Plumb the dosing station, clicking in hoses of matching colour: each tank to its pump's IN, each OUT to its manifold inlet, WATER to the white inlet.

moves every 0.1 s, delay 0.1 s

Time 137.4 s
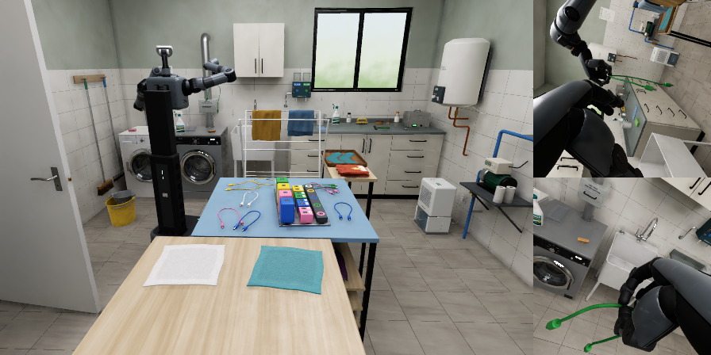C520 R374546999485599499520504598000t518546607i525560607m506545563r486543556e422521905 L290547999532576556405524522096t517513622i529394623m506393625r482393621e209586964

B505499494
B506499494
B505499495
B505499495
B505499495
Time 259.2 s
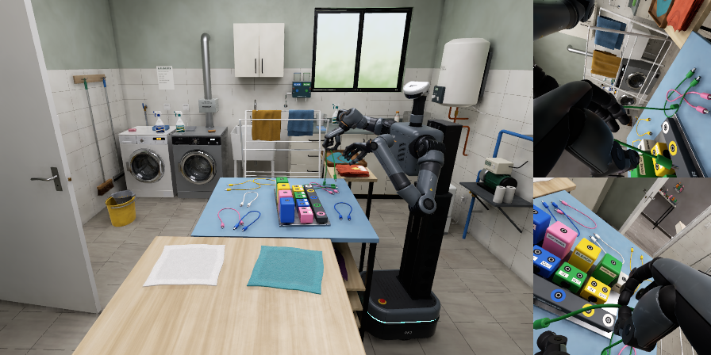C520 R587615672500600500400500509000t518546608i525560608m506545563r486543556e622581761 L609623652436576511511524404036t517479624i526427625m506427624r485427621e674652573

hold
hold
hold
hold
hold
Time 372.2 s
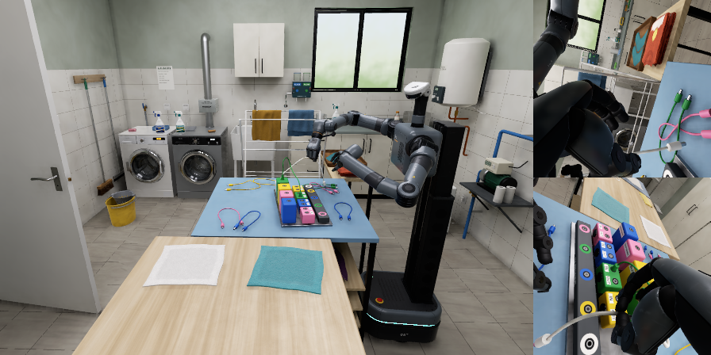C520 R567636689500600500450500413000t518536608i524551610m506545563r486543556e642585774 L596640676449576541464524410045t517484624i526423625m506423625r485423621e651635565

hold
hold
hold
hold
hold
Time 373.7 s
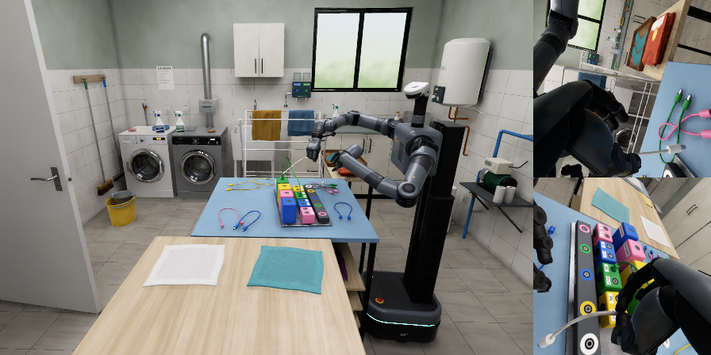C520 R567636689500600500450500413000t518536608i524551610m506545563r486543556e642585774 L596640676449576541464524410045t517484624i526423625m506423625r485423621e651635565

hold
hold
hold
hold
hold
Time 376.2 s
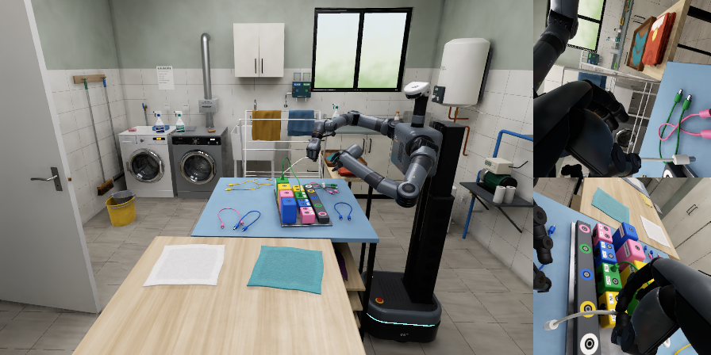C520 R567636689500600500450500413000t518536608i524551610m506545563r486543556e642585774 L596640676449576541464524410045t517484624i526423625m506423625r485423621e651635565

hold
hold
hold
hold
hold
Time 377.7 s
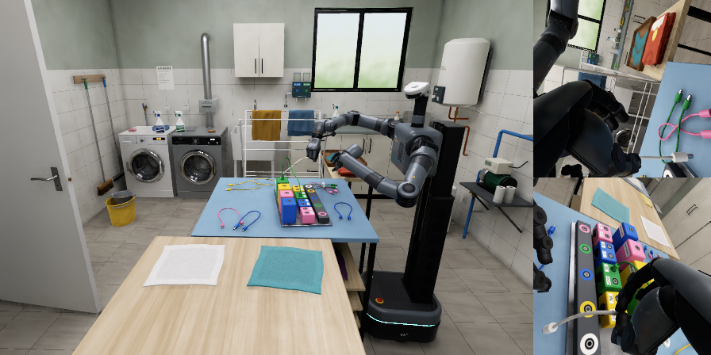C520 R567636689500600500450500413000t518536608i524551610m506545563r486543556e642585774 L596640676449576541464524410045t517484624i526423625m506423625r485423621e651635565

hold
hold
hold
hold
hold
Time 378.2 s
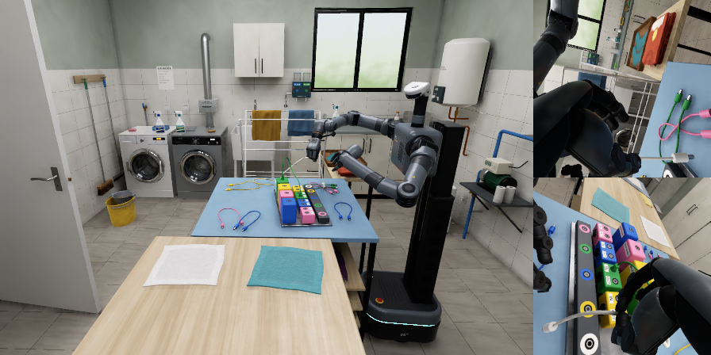C520 R567636689500600500450500413000t518536608i524551610m506545563r486543556e642585774 L596640676449576541464524410045t517484624i526423625m506423625r485423621e651635565

hold
hold
hold
L496516505499500498500
L492532510498500496500
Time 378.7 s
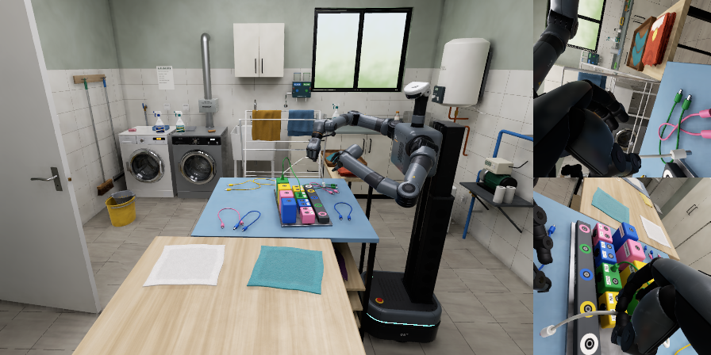C520 R567636689500600500450500413000t518536608i524551610m506545563r486543556e642585774 L596640676449576541464524410045t517484624i526423625m506423625r485423621e651635565

R500500500 L490537512498500495500
L489536511498500495500
L489533511498500495500
L487529510498500496500t500498500i500502500m500502500r500502500
L484521508t500494500i500503500
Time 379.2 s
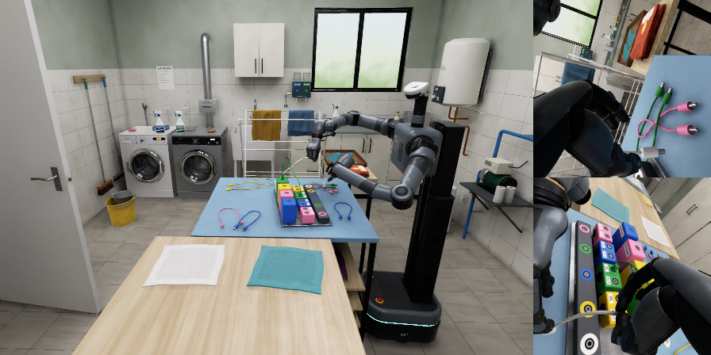C520 R567636689500600500450500413000t518536608i524551610m506545563r486543556e642585774 L591659682457582538466524409045t517484624i526423625m506423625r485423621e648641572

L481514507t500498500i500502500m500502500r500503500
L483508505t500496500i500504500m500505500r501506499
L488504503t500496500i500504500m500505500
L494501502i500504500m500505500r500504500
Lt500499500i500501500m500501500r500502500
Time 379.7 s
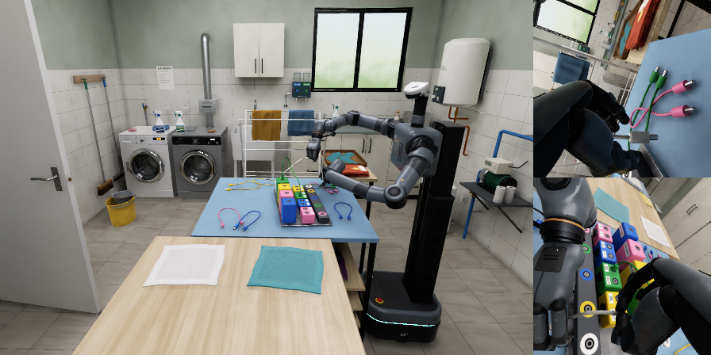C520 R567636689500600500450500413000t518536608i524551610m506545563r486543556e642585774 L583666685458583537466524409037t517480624i526427625m506427625r485428621e644643578

Lt500491498i500505499m500503499
Lt500499500i500502500m500501500
Lt500494499i500503500m500503500
Lt501487497i499507499m500505499
Lt500502500i500499500m500499500
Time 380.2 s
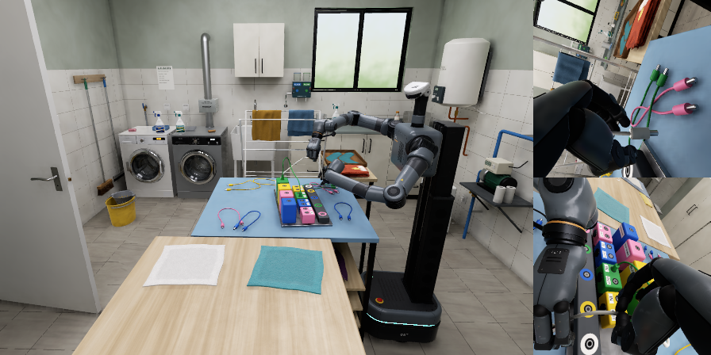C520 R567636689500600500450500413000t518536608i524551610m506545563r486543556e642585774 L582666685458583537466524409026t517473623i525432624m506431625r485430621e643643579

Lt500506501m500498500
Lt499509502
hold
hold
hold
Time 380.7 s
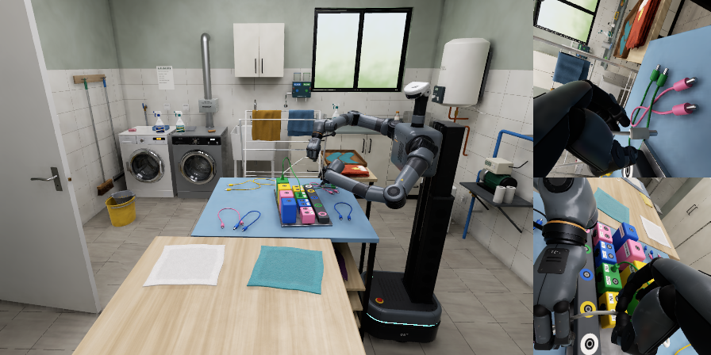C520 R567636689500600500450500413000t518536608i524551610m506545563r486543556e642585774 L582666685458583537466524409027t517475623i526431624m506431624r485430621e643643579

Lt500499500i500499500r500501500
Lt501494499i500502500m500501500
Lt500496500m500503500r500503500
Lt500496500i500504500m500504500r500505500
Li500504500m500504500
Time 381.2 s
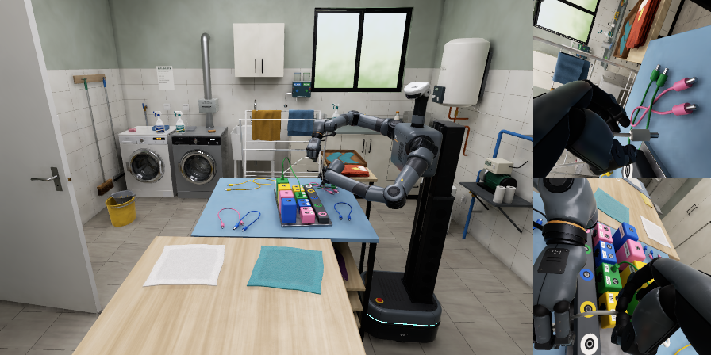C520 R567636689500600500450500413000t518536608i524551610m506545563r486543556e642585774 L582666685458583537466524409023t517472623i525432624m506432624r486432621e643643579

Lt500497500m500505500r500505500
Lt500497500i500504500m500505500r500505500
Lt500497500i500504500m500505500r500505500
Lt500497500i500504500m500505500r500505500
Lt500497500i500504500m500505500r500505500
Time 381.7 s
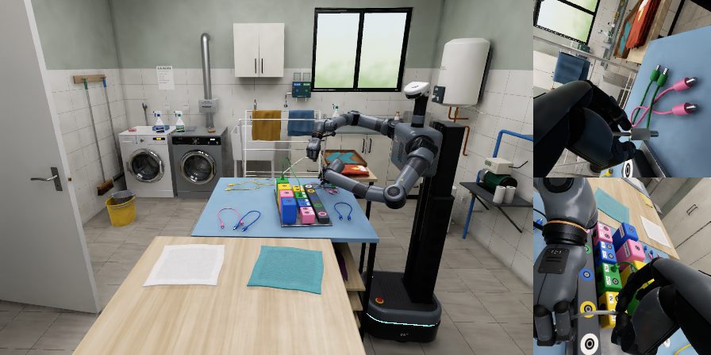C520 R567636689500600500450500413000t518536608i524551610m506545563r486543556e642585774 L582666685458583537466524409013t517468623i525438624m506439624r486440621e643643579

Lt500497500i500504500m500505500r500505500
Lt500496500i500504500m500505500r500505500
Lt500496500i500504500m500505500r500504500
Lt500496500i500504500r500503500
Lt500496500m500505500r500505500
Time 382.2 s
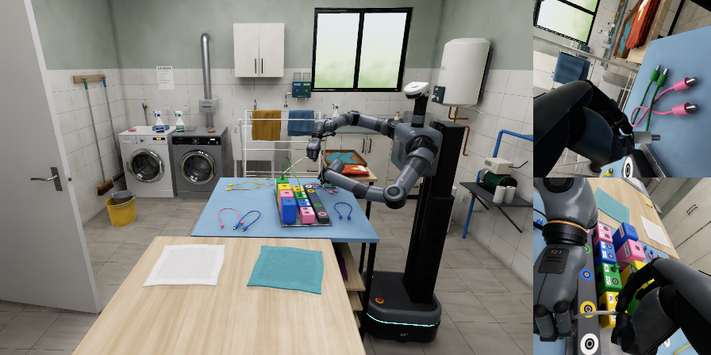C520 R567636689500600500450500413000t518536608i524551610m506545563r486543556e642585774 L582666685458583537466524409002t517463623i524443625m506447625r487447621e643643579

Lt500495500i500499500m500505500r500505500
Lt500494500
Lt500493499
Lt500492499
Lt501491497i500506499m500505498
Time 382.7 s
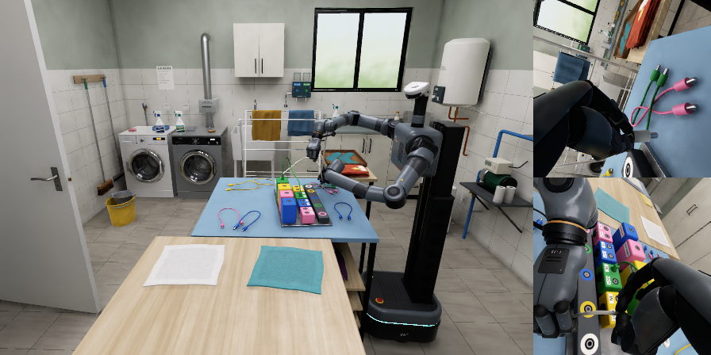C520 R567636689500600500450500413000t518536608i524551610m506545563r486543556e642585774 L582666685458583537466524409000t516461625i524442625m506450626r487452621e643643579

Lt501490496
Li499507498m500505497
Lt501489496m500505497
Lt501487496i500506498
hold
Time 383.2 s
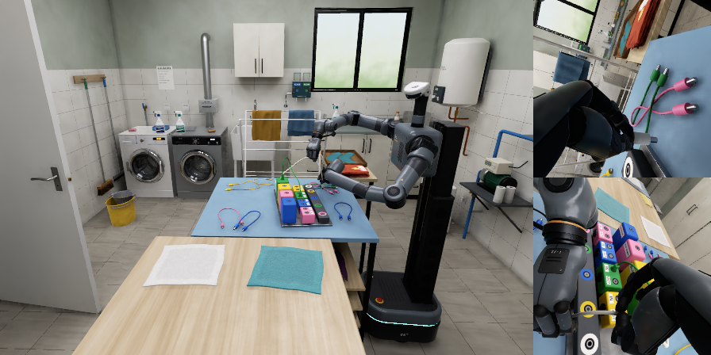C520 R567636689500600500450500413000t518536608i524551610m506545563r486543556e642585774 L582666685458583537466524409000t516460624i524445625m506451625r487453621e643643579

Rm500500501
Rt500501498i500501498m500499504r500499503
Rt499493500i501511499m500500506r500500506
Rt499489500i501515500m500498508r500498509
Ri501514501m500499508r500498507
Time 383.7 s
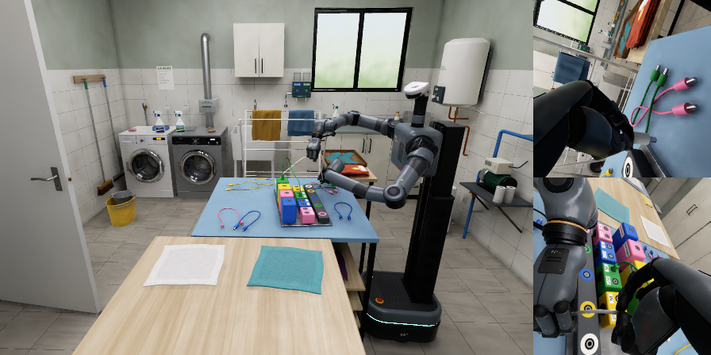C520 R567636689500600500450500413000t518537607i524552609m506544565r487542558e642585774 L582666685458583537466524409000t516460624i524444625m506451625r487453621e643643579

Rt500494500i501507500m500500506
Rr500500502
hold
R500500499497500501500t500496500i500504500
R499500496491500502500t500490501i501509500
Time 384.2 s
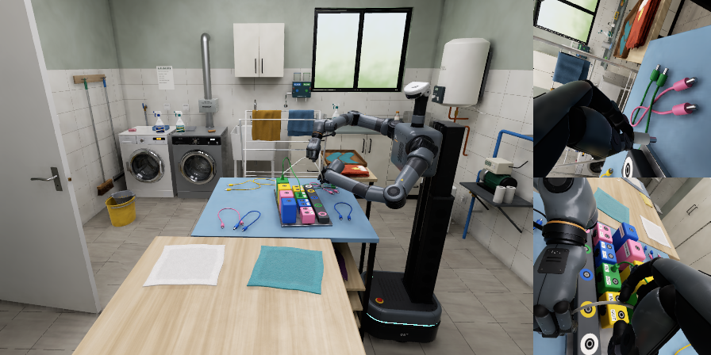C520 R567636689500600500450500413014t517526608i526567609m506544575r487540566e642585774 L582666685458583537466524409000t516460624i524444625m506451625r487453621e643643579

R499499494486500504500t500489502i501511502e507509509 L499498500
R498498493483500505500e508512510 L497494500500500501500
R498496492482500505500e509513510 L492489501501500503500
R498492492483500504500 L483484504502500506500
R498487493486500504500 L474482507502499507500
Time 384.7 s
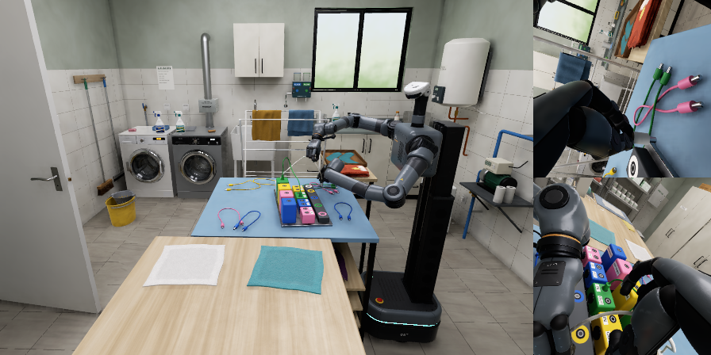C520 R566635685495598478451479416030t517514609i527578611m506544575r487540567e645591779 L581664685457582538466524409000t516459624i524444625m506451625r487453621e642643579

R500485498492500502500 L466487509502499506500
R502481504 L466495510502500504500
R504472508 L475500509t502487496
R506467511500502499500 L486502506t502485495i499508497m500505498
R509469515501506498500 L495501502t502484495
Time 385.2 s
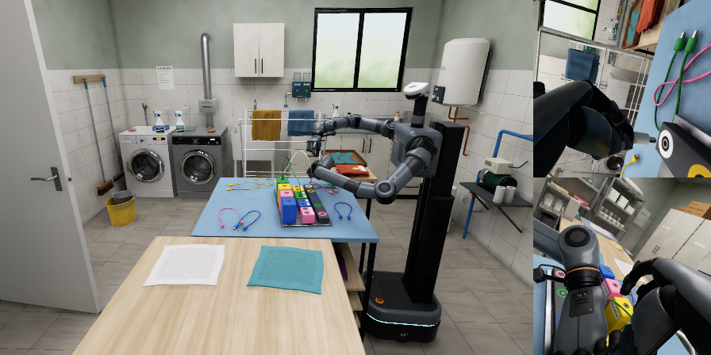C520 R566624684491592462452463421031t517514610i527579611m506544575r487540567e649591781 L564659690450576540464524410000t516459624i524444625m506451625r487453621e635642588

R511473520501510496500e519478511 Lt502488496i499506498m500504498
R513479525502515494500
R515483531503520492500
R518487536504524490500
R519490539504526490500
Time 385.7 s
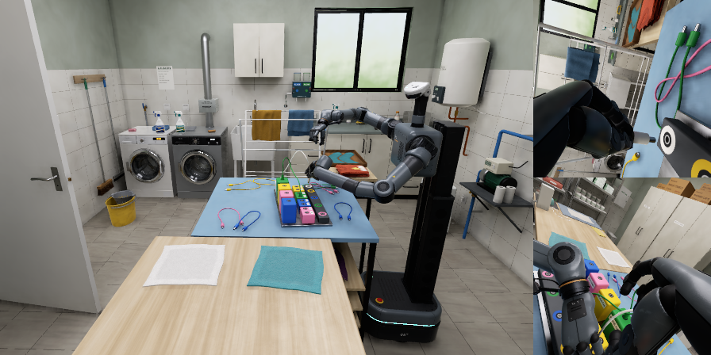C520 R572611697491594468432470433031t517514610i527579611m506544575r487540567e661580788 L563659691449576540464524410000t516459624i524444625m506452625r487453621e634641589

R518493538504526490500
R517493536504525490500
R516495535504524490500
R515495534504524490500
R515495534504524490500
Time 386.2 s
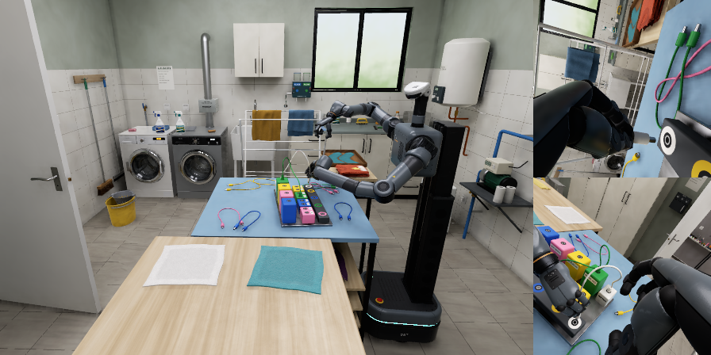C520 R581607718495598479405489472031t517514610i527579611m506544575r487540567e678574793 L563659691449576540464524410000t516459624i524444625m506452625r487453621e634641589

R514495531504522491500
R511496523503516493500
R506497515502510495500
R502499507501505497500
hold
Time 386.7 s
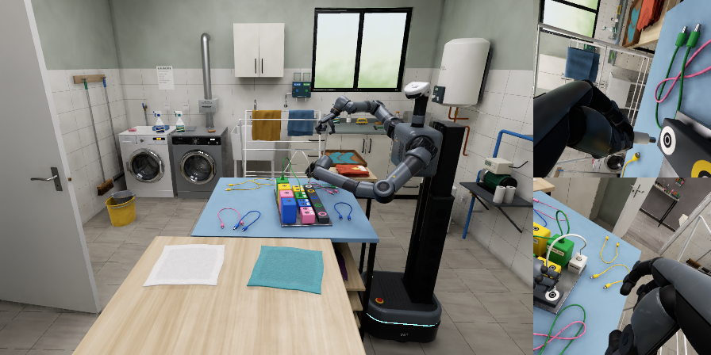C520 R588604733502599485400503506031t517514610i527579611m506544575r487540567e684571794 L563659691449576540464523410000t516459624i524444625m506452625r487453621e634641589

hold
hold
L501504500
L501508500
L501510500
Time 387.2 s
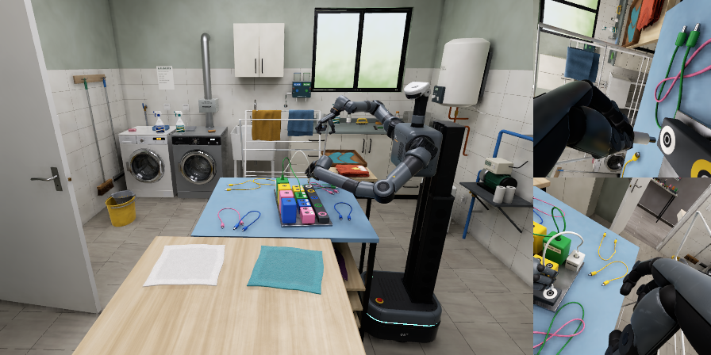C520 R588604733503599485400504508031t517514610i527579611m506544575r487540567e684571794 L563660691449576540464523410000t516459624i524444625m506452625r487453621e635641589

L501509500
L501508500
L500506500
L499506501
L497506502
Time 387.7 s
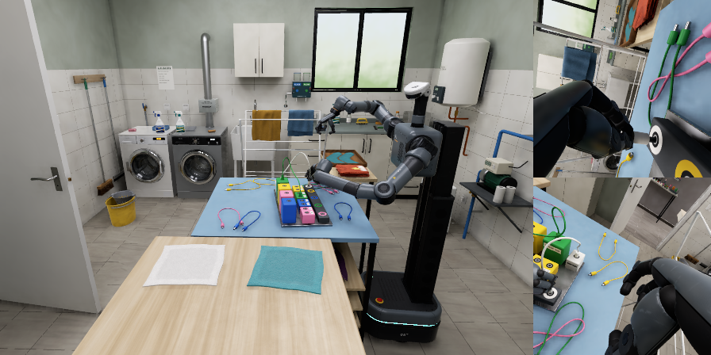C520 R588605733503599485400504508031t517514610i527579611m506544575r487540567e684571794 L564664691449576540464524410000t516459624i524444625m506452625r487453621e636643589

hold
Lt502487495i499508497
Lt502485494i499509496m500505497
Lt502483493i499510496
L499504500499500500500t503478491i499512495m500506496
L499507500t504473488i499516494m500508496
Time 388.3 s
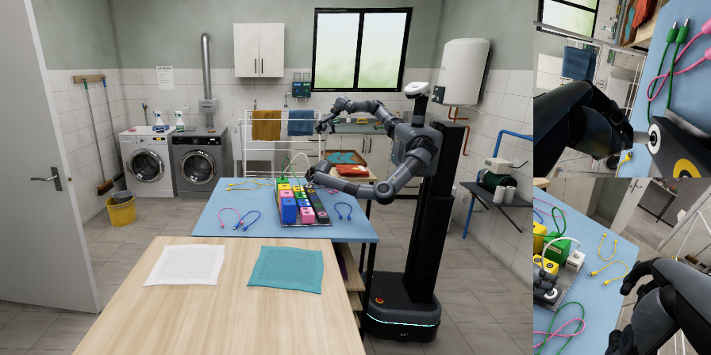C520 R588604733503599485400504508031t517514610i527579611m506544575r487540567e684571794 L563665691449576541464524410000t516459624i524444625m506452625r487453621e636644590

L499512501t504472488
L499515500498500499500i499516493
L498516499
L497519498498500499500t504478490i499514494m500507496
L497522498t503484493i499511496m500506497
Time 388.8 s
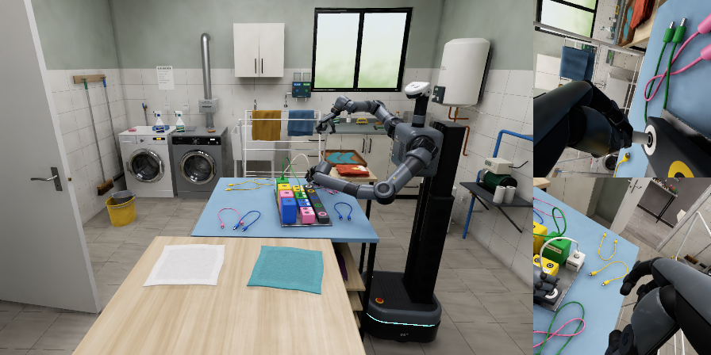C520 R589604733503599485400504508031t517514610i527579611m506544575r487540567e684571794 L563667692450576541463523410000t516456623i524443625m506452625r487453621e636644591

L496524498497500498500t502489496i499509497m500504498
L496525498t502494498i499506499m500503499
hold
Lt502493498
hold
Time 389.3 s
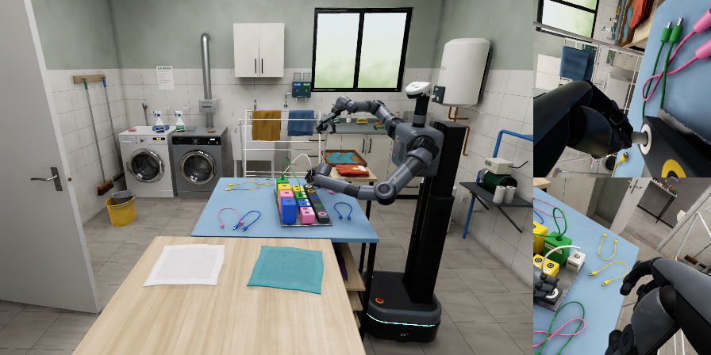C520 R589604733503599485400504508031t517514610i527579611m506544575r487540567e684571794 L563668691450576541463524410000t516457624i524443625m506452625r487453621e636645591

hold
hold
hold
L497516500498500499500t502493498m500503498r500499500
L498510500499500500500t501501499i500500499m500495499r499492501
L498504500500500500500t501514500i501490499m500485500r499485501
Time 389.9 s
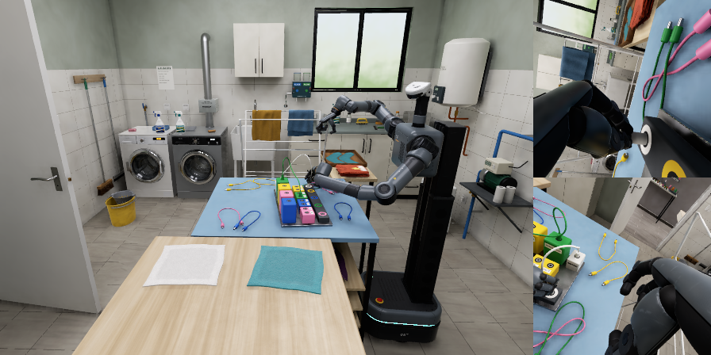C520 R589604733503599485400504508031t517514610i527579611m506544575r487540567e684571794 L564668691450576541463524410000t516458624i524444625m506451625r487452621e636645591

L499498501t501521500i502484499m500481500r498474501
L501496501t500522500i502484500m500478500r498481500
R501499501 L502496501t500512500m500483499r499489499
L502497499i500497500m500493500
L504498498
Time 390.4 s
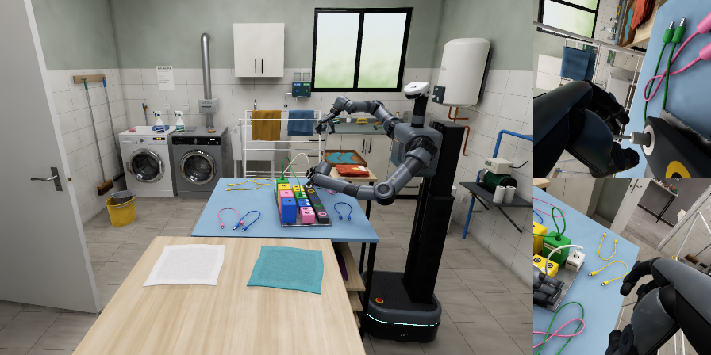C520 R588604734503599485400504508031t517514610i527579611m506544575r487540567e684572794 L564667692450576541463524410037t517479624i526426625m506426624r485427621e636645590

L509499495i500501500
R499501499 L514498493m500501500
L514496494m500501500
L512493495
L517487493
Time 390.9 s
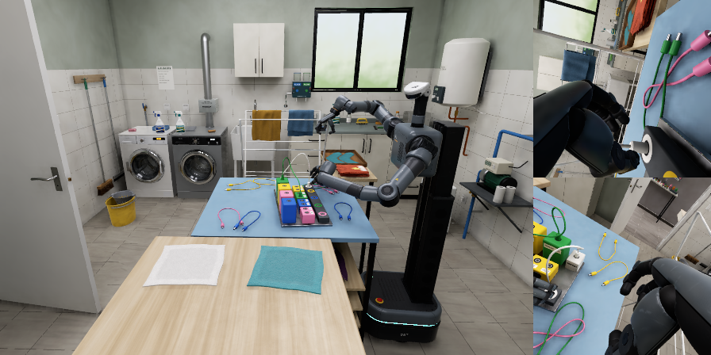C520 R588604733503599485400504508031t517514610i527579611m506544575r487540567e684571794 L569665689450576541463524410037t517480624i526427625m506427625r485427621e639645586

L523480491e509496483
R501500500 L527475489
L529472488
L528470486
L523469483500499500500
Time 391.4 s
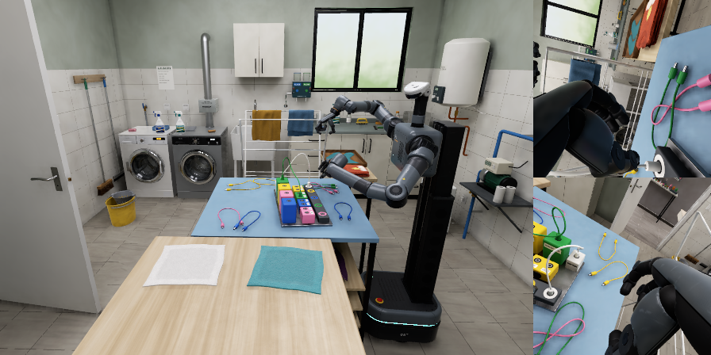C520 R588604733503599485400504508031t517514610i527579611m506544575r487540567e684571794 L582653683449576541464524410037t517480624i526427625m506427625r485427621e644641576

L514468477500498500500
L506467471500497499500
R500500500 L498466464500495499500
L492465459500493500500
L488466458500493500500
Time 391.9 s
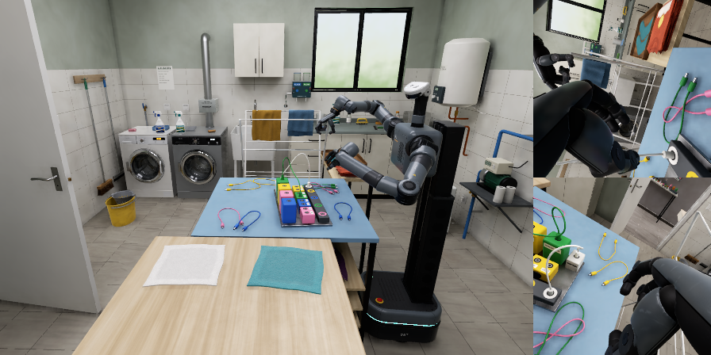C520 R588604733503599485400504508031t517514610i527579611m506544575r487540567e684571794 L586635668447576537470524408036t517480624i526427625m506427625r485427621e650632563

L486467459500493500500
L485468459500493500500e510486488
L485469459500493500500
L486470460500493500500
L487471463500493500500
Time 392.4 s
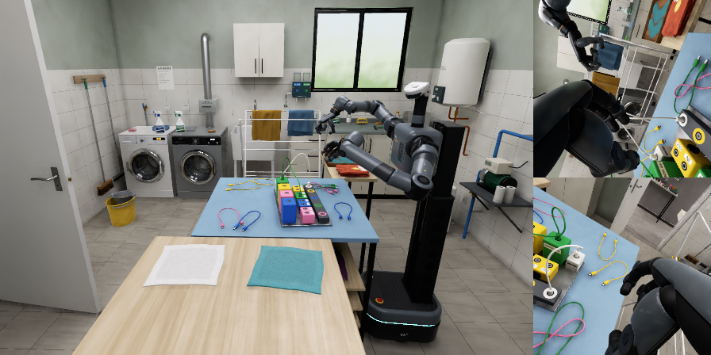C520 R588604733503599485400504508031t517514610i527579611m506544575r487540567e684571794 L579617644442576530483524405036t517480624i526427625m506427625r485427621e656623555

L490478471499494500500
L493485481499496500500
L496492490
hold
hold
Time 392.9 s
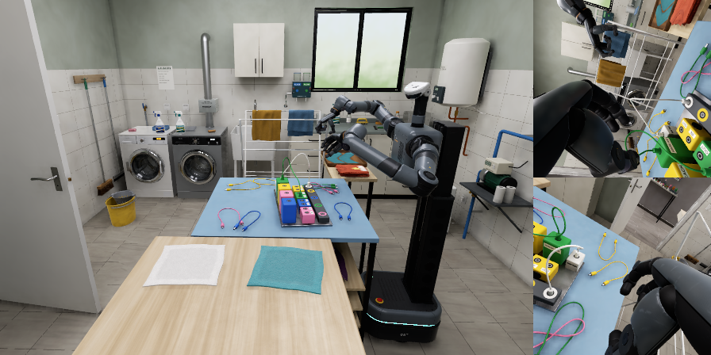C520 R588604733503599485400504508031t517514610i527579611m506544575r487540567e684571794 L575608633440576525490524403036t517480624i526427625m506427625r485427621e659617552

hold
R500500499 B500500501
B500500508
B501500518
B502500529
L500500497 B502500538
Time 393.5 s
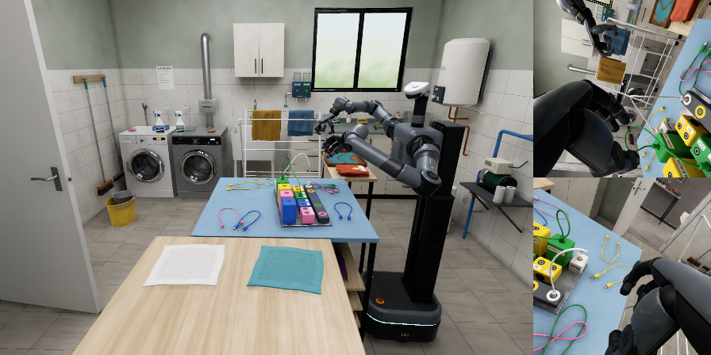C520 R586604731503599485400504506031t517514610i527579611m506544575r487540567e681571793 L576608630440576523492524403036t517480624i526427625m506427625r485427621e661617551

R499500498 B502500546
B502500553
B503500560
L501500500 B503500566
R500500499 L501500499500499500500 B503500571
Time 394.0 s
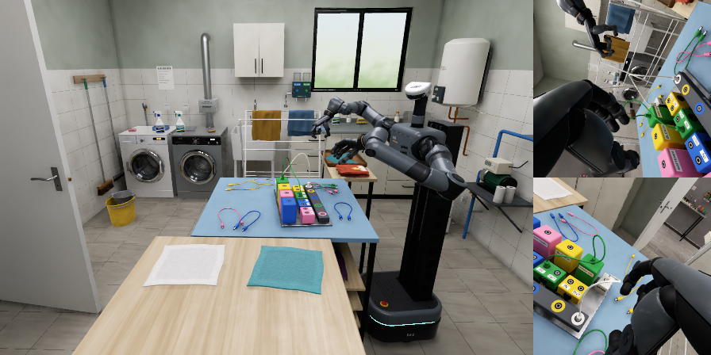C520 R575604703507599486401504485031t517514610i527579611m506544575r487540567e658571785 L585608602436576511512524404036t517480624i526427625m506427625r485427621e682617544

B503500575
B504500579
R501499499 B504500581
B504500582
B504500582
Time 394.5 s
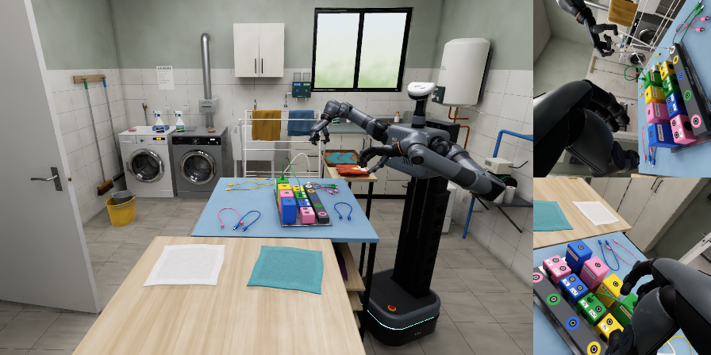C520 R569604662510599489410505457031t517514610i527579611m506544575r487540567e625571765 L608608568436576492540524412036t517480624i526427625m506427625r485427621e718617540

R500500500500499501500 B504500581
B504500579
R501500501500500500500 B504500575
B503500570
B503500565
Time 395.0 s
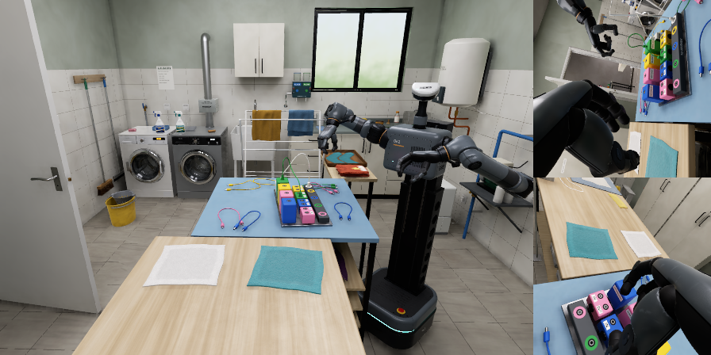C520 R576605620513599492426504432031t517514610i527579611m506544575r487540567e599571735 L640608542441576473564524427036t517480624i526427625m506427625r485427621e754617547

B503500558
L499500501 B503500551
R499500501 B502500542
B502500534
B501500525
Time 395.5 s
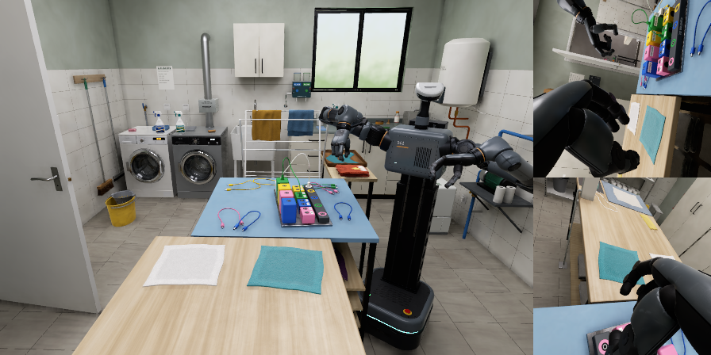C520 R587605594514599495441504419031t517514610i527579611m506544575r487540567e586571710 L665608530448576462577524441036t517480624i526427625m506427625r485427621e777617559

L499499501 B501500516
R499500502 L498499501500501500500
hold
hold
hold
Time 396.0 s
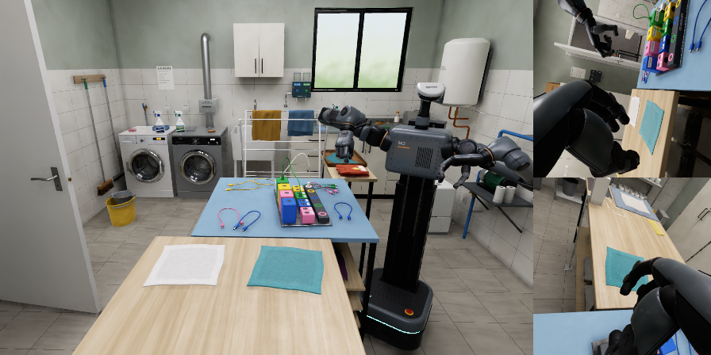C520 R589604590514599495445504417031t517514610i527579611m506544575r487540567e584571703 L670608529449576461579524444036t517480624i526427625m506427625r485427621e782617562

L501500500
hold
hold
hold
R495500506501501501500
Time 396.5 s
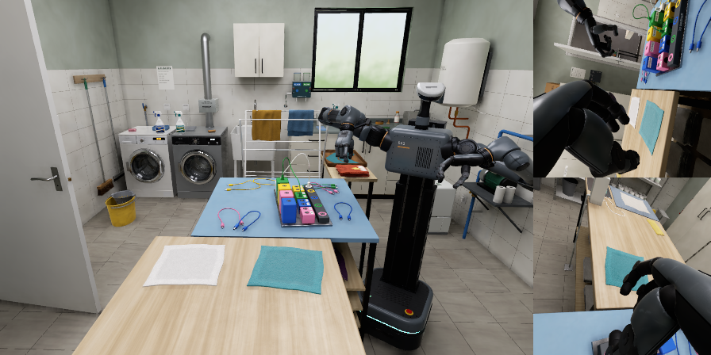C520 R589605590514599495444504417031t517514610i527579611m506544575r487540567e584571704 L670608529449576461579524443036t517480624i526427625m506427625r485427621e782617562

R490501514501503501500t500502500i500498500m500500499r500500499
R482502525502506502500t500501498i500499498m500499500r500499500
R474503535504509503500t500502500i500498500r500500499
R469503541505510504500t500500499i500500499m500500501r500500501
R468503542505510504500t500501500i500499500m500501500r500501500
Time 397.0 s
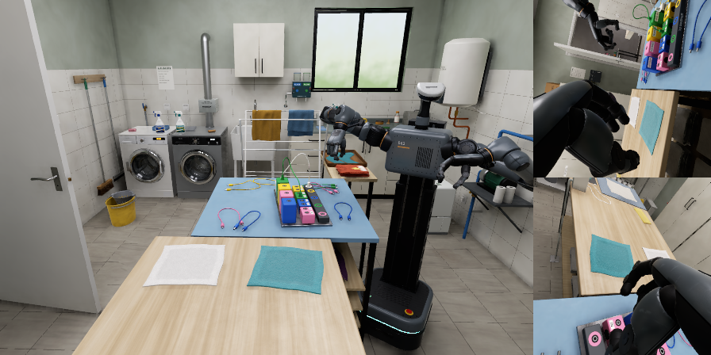C520 R579606602510599498436505424028t517515609i527577610m506543575r487540566e588571712 L670608529449576461579524443036t517480624i526427625m506427625r485427621e782617562

R468503542505510504500t501505499i500495498m500500498r500500498
R468503542505510504500t500501500i500501500m500501500r500500501
R468503542505510504500t500504499i500497499m500500499r500499500
R468503542505510504500t500499499i500499500m500500501r500500501
R468503542505510504500t500502499i500496499e516501516
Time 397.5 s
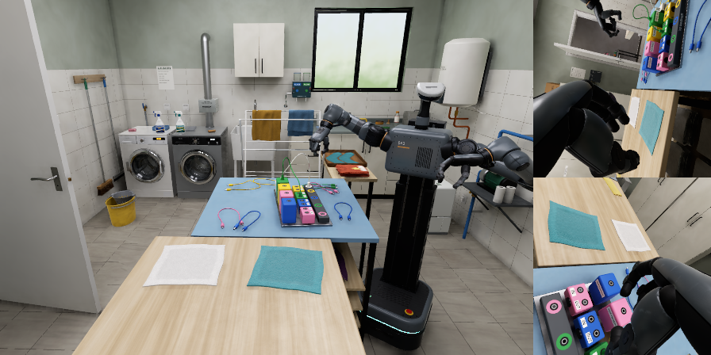C520 R561607626503600506422506438024t517519608i527575609m506544574r487540566e599570727 L670608529449576461579524443036t517480624i526427625m506427625r485427621e782617562

R467503542505510504500i500499500
R467503541505510504500t500503500i500497500
R468504542505511504500t500501500i500500501
R468503542505510504500t500501500i500498500
R468503541505510504500i500500501
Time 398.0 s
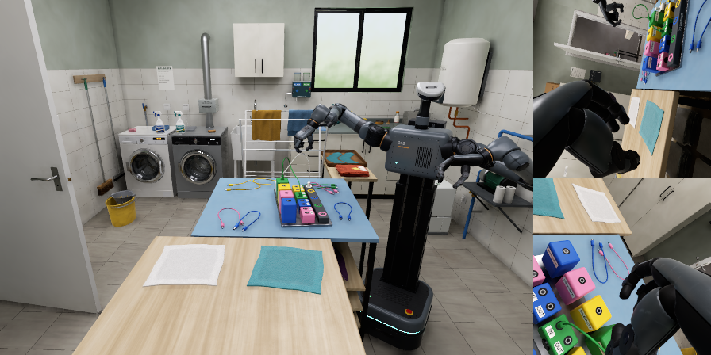C520 R543609649498599514411505454021t517521607i526572609m506544575r487540566e608570734 L670608529449576461579524444036t517480624i526427625m506427625r485427621e782617562

R467503542505510504500i500499500
R467503542505510504500t500501500e505500503
R467503542505510505500
R467503541505510505500t500502500i500499500
R468503542505511504500t500502500i500497499
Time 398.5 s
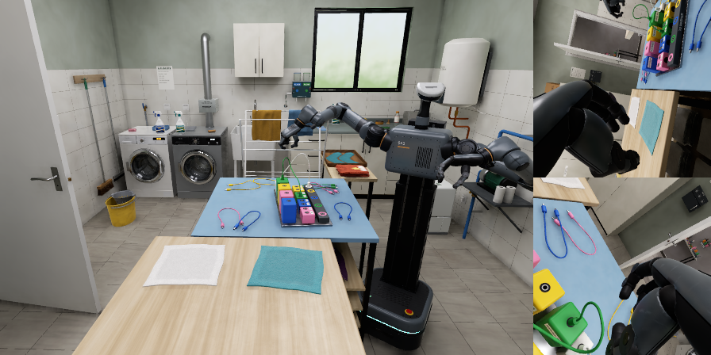C520 R524611672494597524404501472019t518522607i526571609m506544575r487540566e612569737 L670608529449576461579524443036t517480624i526427625m506427625r485427621e782617562

R468503541505510504500i500498500
R467504541505510504500t500502500i500498499
R466506542505510504500t500505499i500495498m500500497r500500497
R467508542505510505500t500499500i500499500m500500501r500500501
R468511541504509505500t500502499i500497499m500500499r500500499
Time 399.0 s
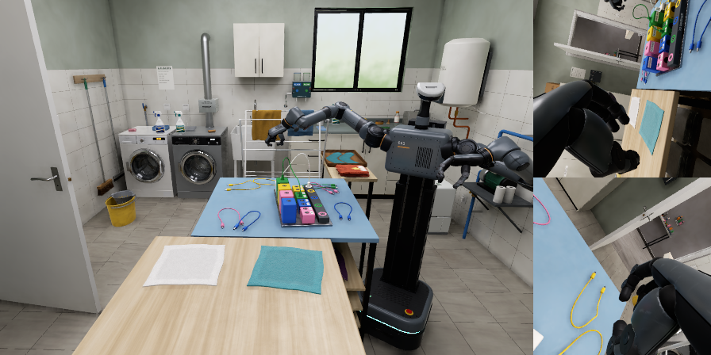C520 R506613695493594534400496491013t518526607i526566608m506544573r487540565e609568734 L670608529449576461579524444036t517480624i526427625m506427625r485427621e782617562

R470514539504508504500t500499501i500501502m500500502r500500502
R473517537503507503500t500502500i500498500m500500499r500500501
R475521534503506503500t499500501i500502501m500500501
R476525531503505503500
R479529528502504502500t500499500
